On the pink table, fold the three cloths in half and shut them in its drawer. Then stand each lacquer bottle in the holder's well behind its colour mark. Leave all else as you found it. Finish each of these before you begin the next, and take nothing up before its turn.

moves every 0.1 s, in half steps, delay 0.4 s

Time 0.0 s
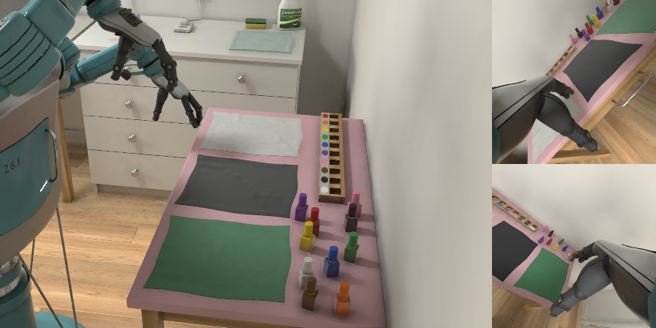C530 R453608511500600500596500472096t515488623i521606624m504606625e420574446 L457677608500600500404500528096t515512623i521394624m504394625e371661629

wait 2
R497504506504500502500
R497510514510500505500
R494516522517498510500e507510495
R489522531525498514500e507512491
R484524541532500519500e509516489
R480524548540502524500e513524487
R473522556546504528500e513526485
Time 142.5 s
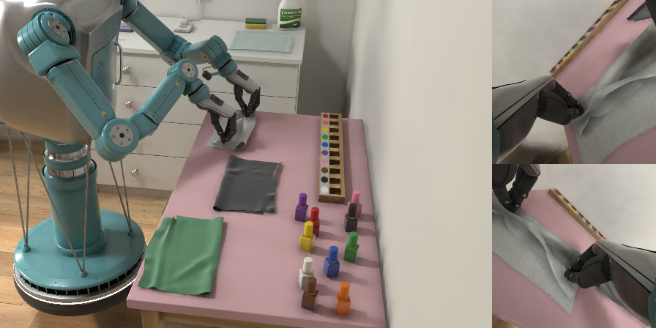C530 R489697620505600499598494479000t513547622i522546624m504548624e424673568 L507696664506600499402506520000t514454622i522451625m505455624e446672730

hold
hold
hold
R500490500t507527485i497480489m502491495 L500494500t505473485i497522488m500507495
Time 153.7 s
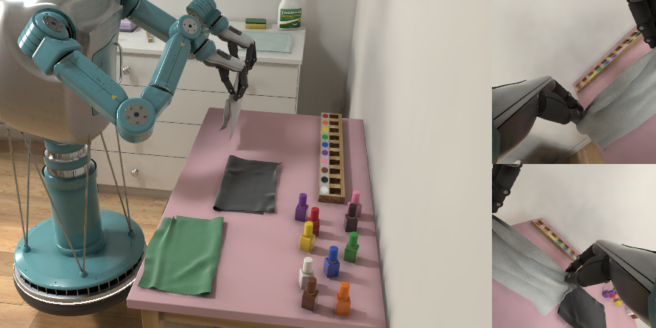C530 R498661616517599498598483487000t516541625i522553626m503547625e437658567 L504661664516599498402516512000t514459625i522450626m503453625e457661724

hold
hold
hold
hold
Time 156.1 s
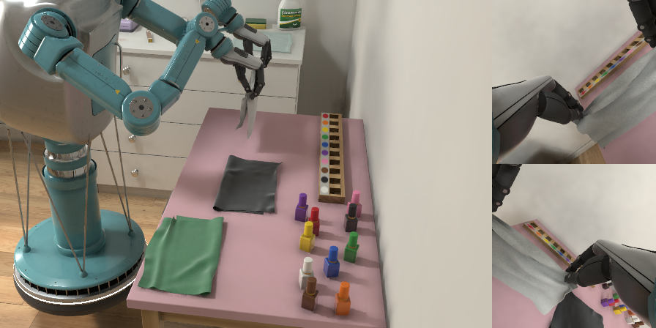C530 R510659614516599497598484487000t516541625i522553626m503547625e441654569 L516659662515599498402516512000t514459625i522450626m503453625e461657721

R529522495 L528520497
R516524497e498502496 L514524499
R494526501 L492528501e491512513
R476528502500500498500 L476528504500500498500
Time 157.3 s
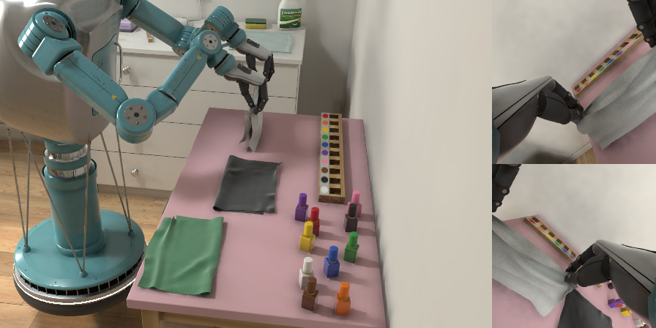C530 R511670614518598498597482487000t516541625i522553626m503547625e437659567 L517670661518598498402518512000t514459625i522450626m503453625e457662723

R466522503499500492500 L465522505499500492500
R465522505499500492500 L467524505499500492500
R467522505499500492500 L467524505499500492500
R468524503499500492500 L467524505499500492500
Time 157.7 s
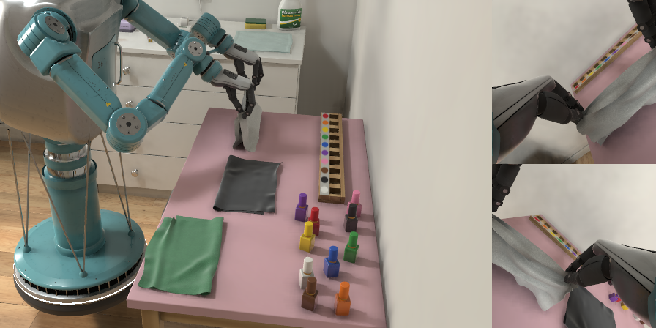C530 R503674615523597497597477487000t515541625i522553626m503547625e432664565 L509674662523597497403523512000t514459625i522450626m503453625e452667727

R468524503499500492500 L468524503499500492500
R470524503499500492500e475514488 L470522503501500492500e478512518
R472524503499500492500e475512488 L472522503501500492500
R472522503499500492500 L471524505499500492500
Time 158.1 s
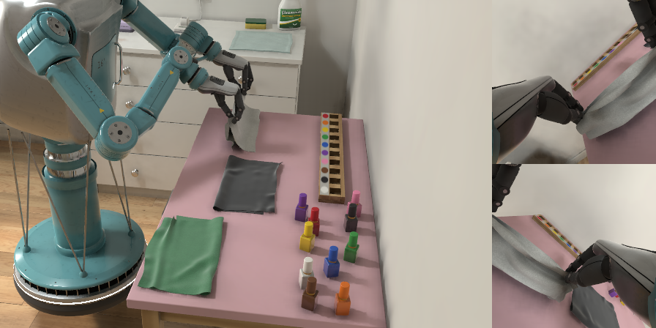C530 R496679616529596496595471488000t515541625i522553626m503547625e426669562 L503679663529596496405529512000t514459625i522450626m503453625e446671731

R472522503499500492500 L471522505499500492500t507460477
R474520504499500492500 L474520504501500492500
R476522502499500494500 L476520502501500492500
R478520502499500494500 L478522504499500494500
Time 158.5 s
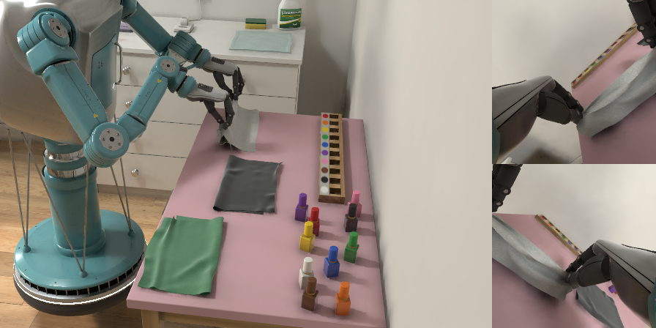C530 R490684616535594495593465488000t515541625i522553626m503547625e420672560 L496683664535594496407535512000t514459625i522450625m503453625e441675735

R478518504499500494500 L478520504499500494500
R478518502501500494500 L480518504499500494500
R480518502501500494500 L480518502501500494500
R482516502499500494500 L482516502501500494500
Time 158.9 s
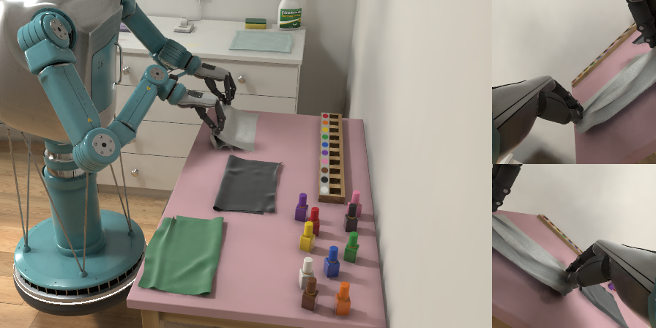C530 R485688617540592495591460488000t515541625i522553626m503547625e414675559 L492687665540592495409540512000t514459625i522450625m503453625e435678738

R484514503499500494500 L484514503499500494500
R486512501 L486512503
R492508501500500498500 L492508501500500498500
hold
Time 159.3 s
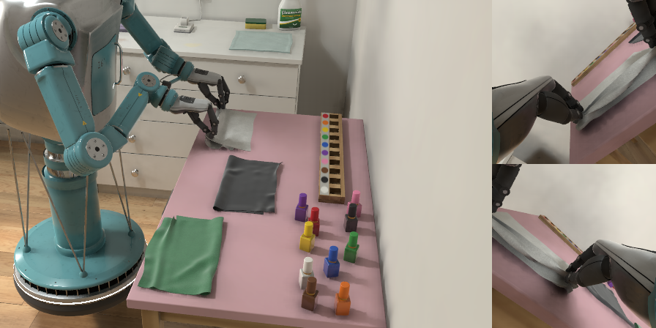C530 R480692618544589494589455488000t515541625i522553626m503547625e409677558 L487692665544590495411545512000t514459625i522450625m503453625e430679740

hold
hold
hold
R498500500t504538480i497475487m502491494 L498500500t506464480i497524487m502509494
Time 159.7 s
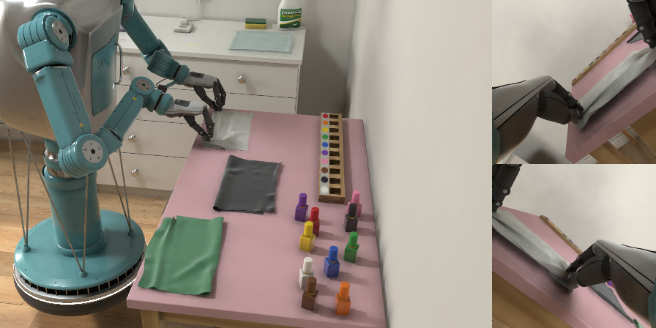C530 R478694618547588494587453488000t515541625i522553626m503547625e405679557 L484694666547588494412547511000t514459625i522450625m503453625e427680742

R496500500t502518492i498490495m502502498 L496500502t504483491i499507495m501497498
R494500499t500493498i499509499m500513499 L496500502t502507499i500488500m501484501
R496498500t498483499i500516500m499516500e504496496 L496498502t501516500i500482500m501482501
R496498500t498480500i500516499m498519501 L496496500t502520501i499481500m501482501
R498496500t499486500i500510499m499511501 L496496500t500513501i499489500m501491500e506496501
R498492500500500502500t500496500i500502499 L498492500500500502500t500504500i500497500
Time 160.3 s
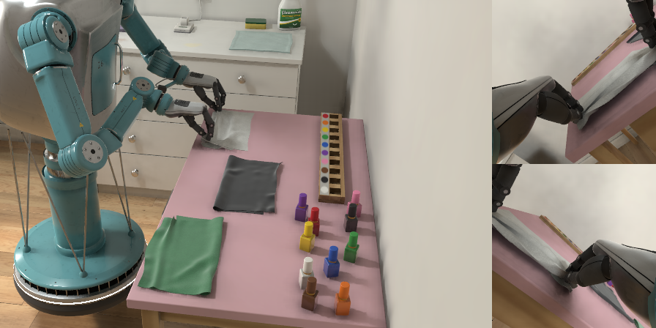C530 R478694618547588494588453488000t517542625i522554626m507550625e405679557 L484694666546588494412547511000t514459624i522450626m503451624e427680742

R500488500500500504500i500499500 L500488500500500504500
R502482500501500506500m500499500 L502482500501500506500i500501500m500501500
R502478500501500508500 L502478498501500508500
R504472500501500512500 L504472498501500510500
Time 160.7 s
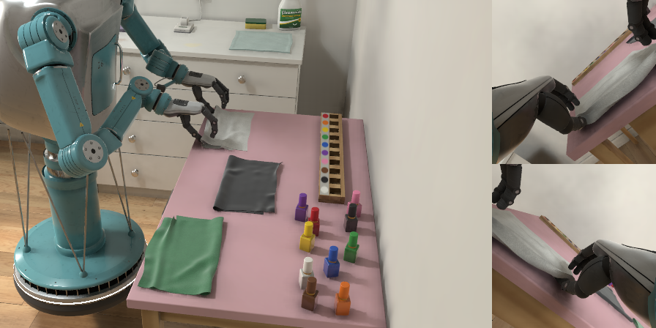C530 R477693618547588494588453488030t515524624i521570625m504569625e406678557 L483693666546588494412547511031t515476624i521430625m504431625e427680742

R506468501501500514500 L506468501503500512500
R506468499503500514500 L508468499503500514500
R506472499503500512500 L506472499501500514500
R504478498501500510500 L504478498501500510500
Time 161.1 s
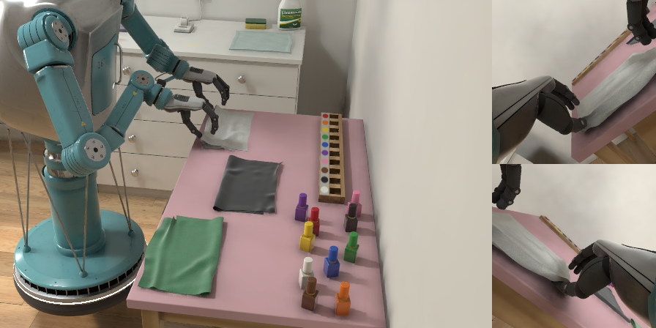C530 R477690618543590494589457488030t515524624i521569625m504569625e408678558 L483690666543590494410543511030t515476624i521431625m505431625e430680741

R504482500499500506500 L504482500501500506500
hold
hold
hold
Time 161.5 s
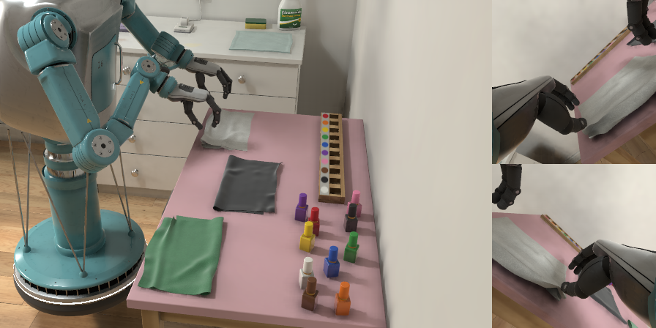C530 R478684618534594496593466488029t515524624i521569625m504569625e414676560 L484684666534594495407534512030t515476624i521431625m504431625e435678736

B496498500
B486493500
B472486500
B460481500
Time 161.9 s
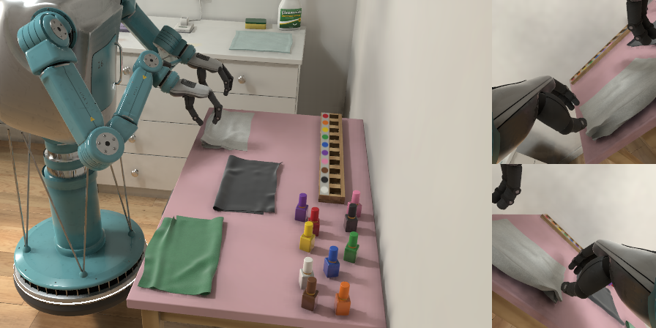C530 R478681618531595496594469488029t515524624i521569625m504569625e416675561 L485681666531595496406531512030t515476624i521431625m504431625e437678735

B454478500
B455478500
R500500500 L500500500 B461481500
B473487500
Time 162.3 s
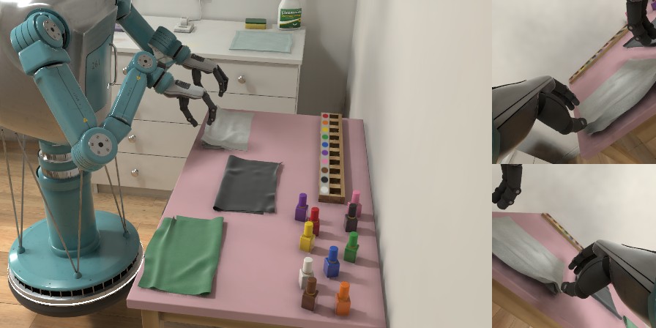C530 R472682616531595496594469488029t515524624i521569625m504569625e409675559 L479682664531595496406531512030t515476624i521431625m504431625e430678733

B488494500
R504502500500500502500
R504502500
hold
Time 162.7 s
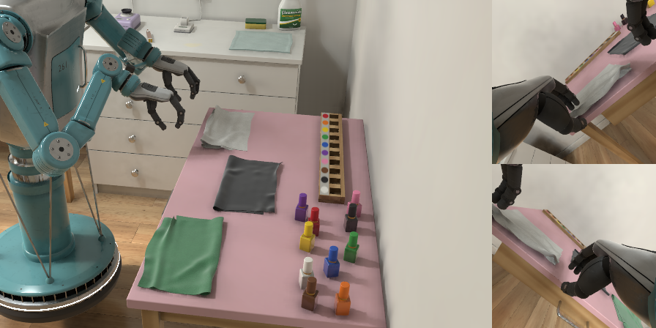C530 R451681609531595496594468488029t515524624i521569625m504569625e389675552 L457681657531595496406531512030t515476624i521431625m504431625e410678726

hold
hold
R497506490499500494500t500498500i500503500m500503500
R492512479499500488500t500493500i500507500m500508500
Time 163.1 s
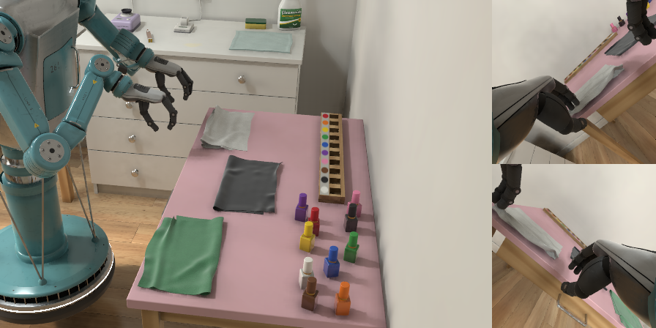C530 R448682608531595496594469488029t515524624i521569625m504569625e386675551 L454682656531595496406531512030t515476624i521431625m504431625e407678725

R489518469498500482500
R489522465498500478500
R487526463498500476500
R485530461496500476500
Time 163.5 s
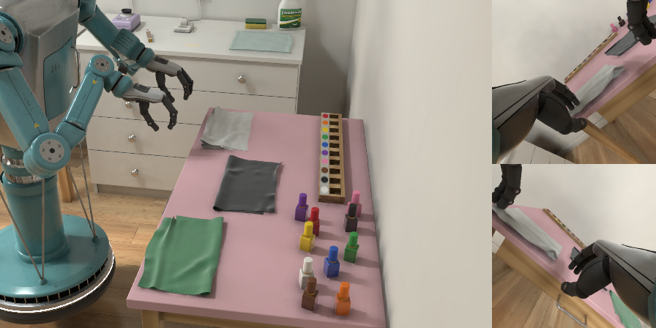C530 R448682607532595496594467488030t515524624i521569625m504569625e385675550 L454681656531595496406531512030t515476624i521431625m504431625e407678725

R486534459496500474500
R488536459497500472500e439482458
R488540459497500472500e447482467
R488542459497500470500e450486475
